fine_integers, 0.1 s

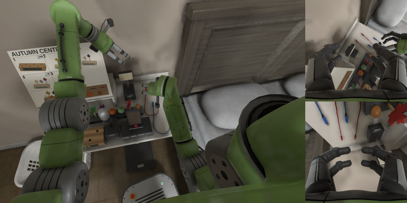R 548 -197 193, 62 -1 -79, 24 95 18, 22, tips 18 -19 131, 18 19 131, -18 19 131, -18 -19 131. L 669 -76 373, 18 -53 -83, -94 -33 0, 79, tips 18 48 146, 18 -47 147, -18 -47 147, -18 48 147. Base. Camera 100 -26 790, 52 -20 -83, -36 -93 0
54842,-19736,19259,3826,24499,1238,2248,1842,-1906,13071,1842,1942,13061,-1842,1944,13062,-1842,-1941,13061,66885,-7609,37251,22153,-15705,6771,7930,1842,4797,14647,1842,-4733,14683,-1842,-4734,14683,-1842,4798,14676,0,0,0

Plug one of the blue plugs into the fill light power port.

54858,-19748,16900,3829,24492,1236,2275,1843,-1912,13070,1842,2002,13059,-1842,2002,13059,-1842,-1999,13059,66967,-7580,34897,22153,-15712,6766,7948,1842,4785,14649,1842,-4765,14683,-1842,-4766,14683,-1842,4837,14682,-5,3,0
